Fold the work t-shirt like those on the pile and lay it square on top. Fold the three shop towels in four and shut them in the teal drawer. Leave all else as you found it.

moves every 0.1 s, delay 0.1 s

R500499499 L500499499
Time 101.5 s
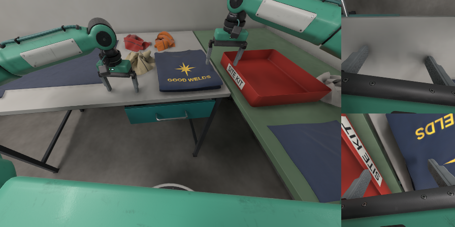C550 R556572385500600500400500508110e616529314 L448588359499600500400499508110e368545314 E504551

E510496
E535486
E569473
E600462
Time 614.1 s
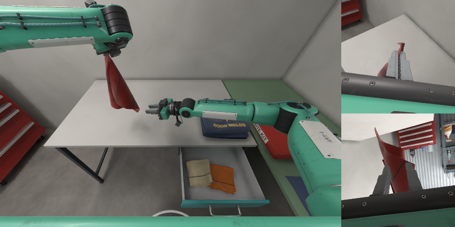C544 R470612374409531529470500405029e605576325 L429546392440554559570500571002e384513309 E500545

hold
hold
hold
hold
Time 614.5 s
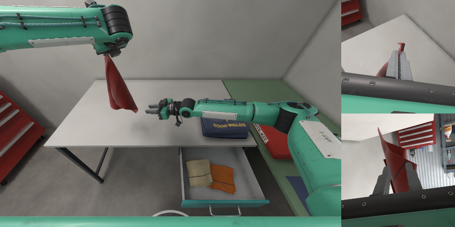C544 R470612374409531529470500405029e605576325 L429546392440554559570500571002e384513309 E500545

hold
hold
hold
hold
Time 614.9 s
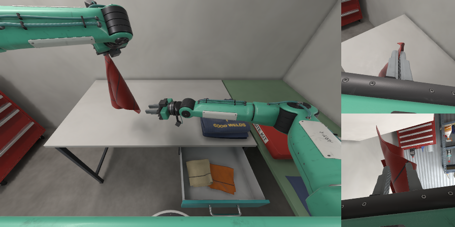C544 R470612374409531529469500405029e605576325 L429546392440554559570500571002e384513309 E500545

hold
hold
hold
hold
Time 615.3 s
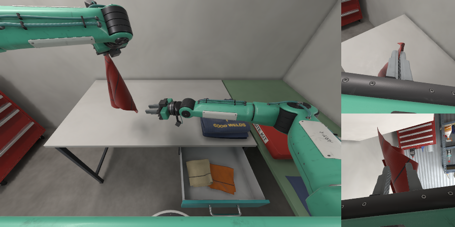C544 R470612374409531529469500405029e605576325 L429546392440554559570500571002e384513309 E500545

hold
hold
hold
hold
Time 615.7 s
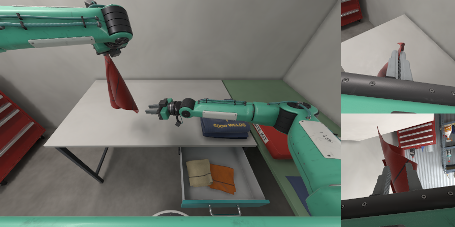C544 R470612374409531529470500405029e605576325 L429546392440554559570500571002e384513309 E500545

hold
hold
hold
hold
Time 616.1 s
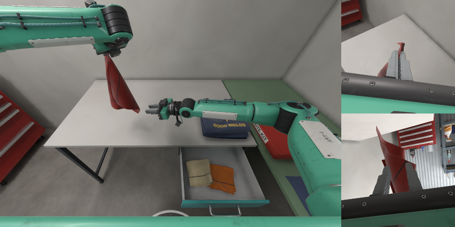C544 R470612374409531529470500405029e605576325 L429546392440554559570500571002e384513309 E500545

hold
hold
hold
hold
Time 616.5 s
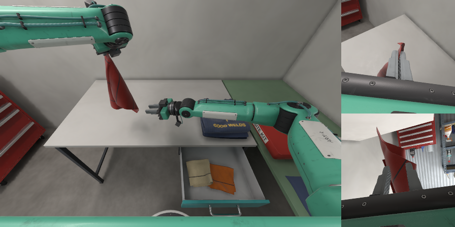C544 R470612374409531529469500405029e605576325 L429546392440554559570500571002e384513309 E500545

hold
hold
hold
hold
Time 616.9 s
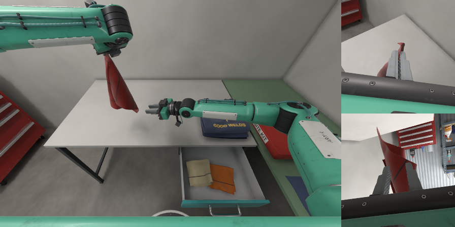C544 R470612374409531529470500405029e605576325 L429546392440554559570500571002e384513309 E500545

hold
hold
hold
hold
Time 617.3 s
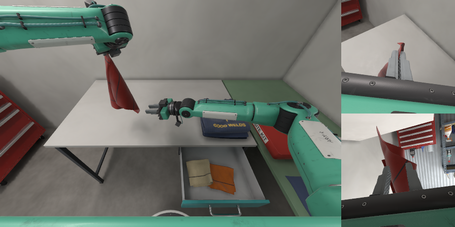C544 R470612374409531529470500405029e605576325 L429546392440554559570500571002e384513309 E500545

hold
hold
hold
hold
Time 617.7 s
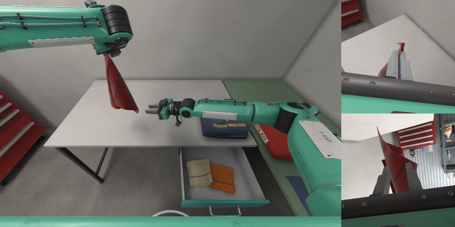C544 R470612374409531529470500405029e605576325 L429546392440554559570500571002e384513309 E500545

hold
hold
hold
hold
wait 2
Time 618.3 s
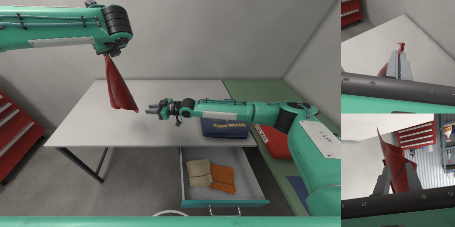C544 R470612374409531529470500405029e605576325 L429546392440554559570500571002e384513309 E500545

hold
hold
hold
hold
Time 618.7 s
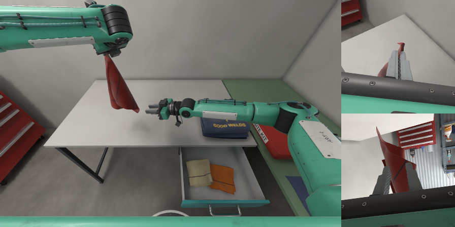C544 R470612374409531529470500405029e605576325 L429546392440554559570500571002e384513309 E500545

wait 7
L500499498500498499500
L500499498499495498500
L500499497499493498500
L500499497499492498500
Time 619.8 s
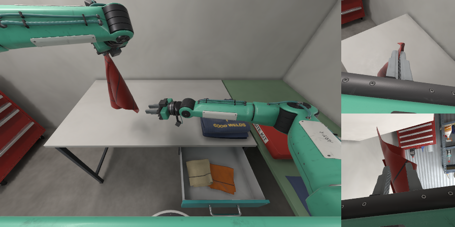C544 R470612374409531529469500405029e605576325 L429546392438556556567499575002e385513309 E500545

L500499496499491498500e513493504
L500499496499489497500e516487502
L500498495499488497500e519485502
L500498494498486496500e519486503
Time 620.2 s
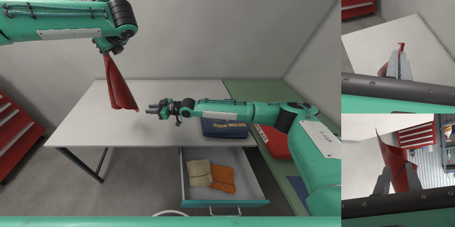C544 R470612374409531529470500405029e605576325 L428546391433559545555498583002e390510310 E500545

L500499494498485496500e521487504
L499499494498484495500e521488504
L499499493498483495500e523486502
L500498492498482495500e522491504
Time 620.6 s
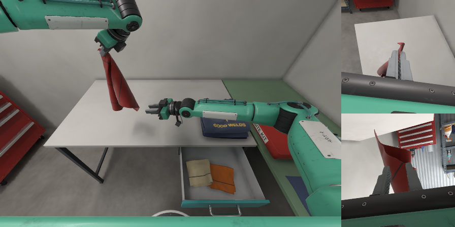C544 R470612374409531529469500405029e605576325 L428546389429565528535498594002e397504311 E500545

L500498491498482495500e520496506
L500499492497482495500e519496505
L499499492498482494500e516498506
L500499493500482493500e510503507
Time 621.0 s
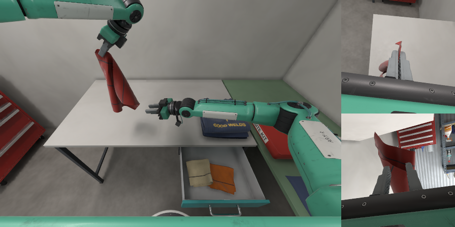C544 R470612374409531529469500405029e605576325 L428546386430571506508500600002e405499312 E500545

L500499492502482493500
L500499492502483493500
L499499491503483493500
L498499491503483493500e499502501
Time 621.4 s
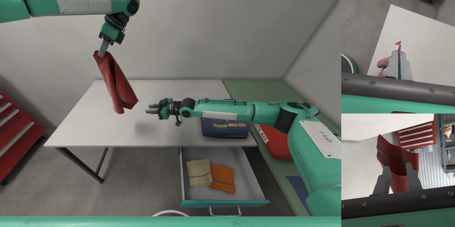C544 R470612374409531529469500405029e605576325 L428546383438578491482498598002e406501313 E500545

L498499491503483492500e500498499
L499499491503483492500e498500500
L499499491503483492500e496502500
L499499492502483493500e496503500
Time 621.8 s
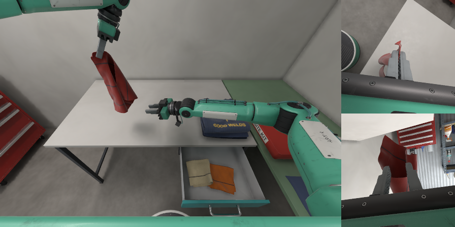C544 R470612374409531529470500405029e605576325 L427546380451585481458496591002e404500312 E500545

L499499493502483493500e495504501
L500499493503483493500
L500499494503483494500
L500499494503482495500
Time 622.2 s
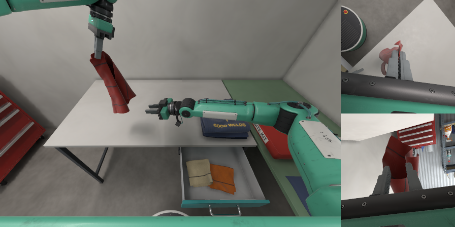C544 R470612374409531529469500405029e605576325 L427546377466590474436498577002e401501311 E500545

L500499494503482496500
L500499495503481498500
L499499495502481499500e499500499
L500499495502482499500
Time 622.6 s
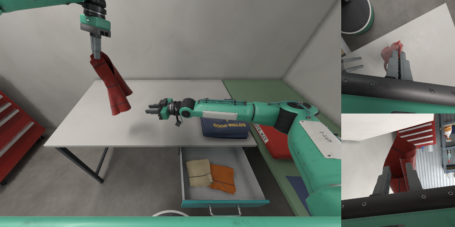C544 R470612374409531529470500405029e605576325 L427546376478593470418499557002e397502309 E500545

L500498495503482499500
L500498496503483499500
L500499497502489499500
hold
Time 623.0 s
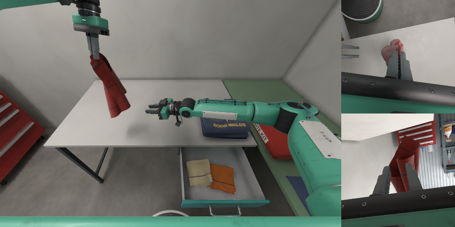C544 R470612374409531529470500405029e605576325 L426546375487594469406498534002e394501308 E500545

hold
R500499497 L501499498500500500500
hold
hold
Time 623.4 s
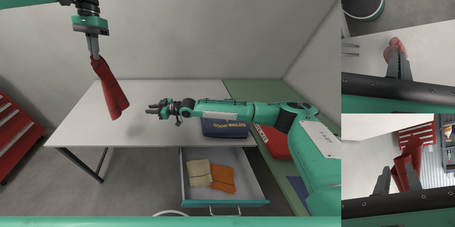C544 R470612374409531529470500405029e605576325 L426546374488594469406499533002e393501307 E500545

hold
L501499499
hold
hold
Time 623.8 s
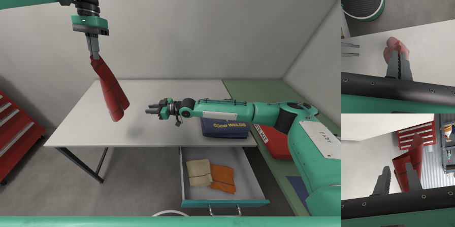C544 R470612374409531529470500405029e605577325 L427546374488594469406499533002e393501307 E500545

hold
hold
hold
hold
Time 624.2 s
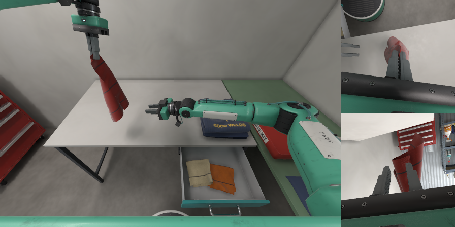C544 R470612374409531529470500405029e605577325 L427546374488594469406499533002e394501307 E500545

hold
hold
hold
hold
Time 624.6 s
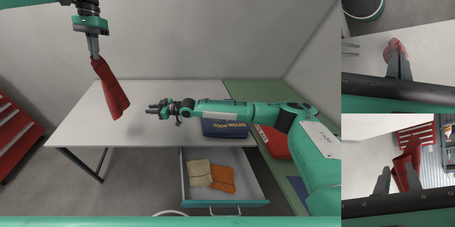C544 R470612374409531529469500405029e605577325 L427546374488594469406499533002e394501307 E500545

hold
hold
hold
hold
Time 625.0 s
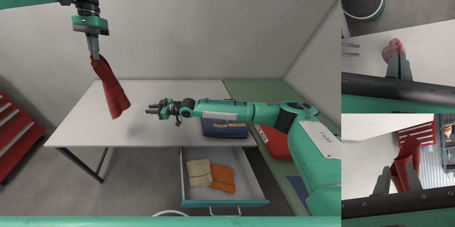C544 R470612374409531529469500405029e605577325 L427546374488594469406499533002e394501307 E500545

hold
hold
hold
hold
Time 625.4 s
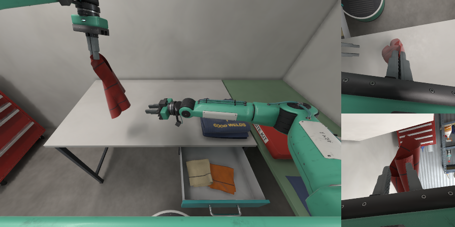C544 R470612374409531529469500405029e605577325 L427546374488594469406499533002e394501307 E500545

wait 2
L501499498501492500500
L501499497502484499500e499499499
L500499497503482498500
L500498498502482498500
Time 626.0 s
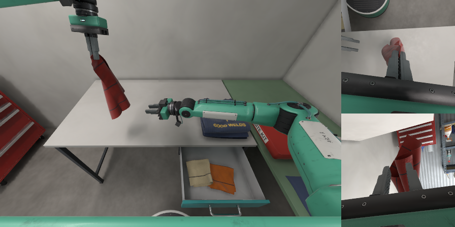C544 R470612374409531529470500405029e605577325 L427546374493595469402499519002e393501306 E500545

L501498499499481499500
L501499499496482499500
L502500500495482498500
L502499501495482497500
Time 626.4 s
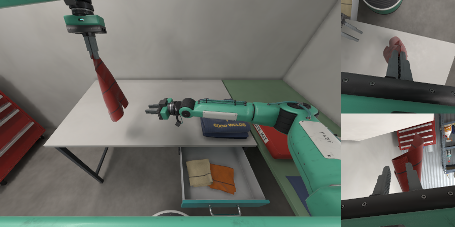C544 R470612374409531529469500405029e605577325 L427546374504594467400501492002e391502306 E500545

L502499502494482498500
L502498502494483498500e502513511
L502499503494483498500
L502500504494482498500
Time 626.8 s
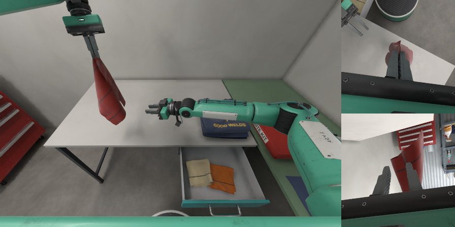C544 R470612374409531529469500405029e605577325 L427546376516591461406503466002e391505308 E500545

L503500504494482498500e501514510
L503499504494483497500e499515509
L503499505494483497500e500512508
L504499505494482497500e499513507
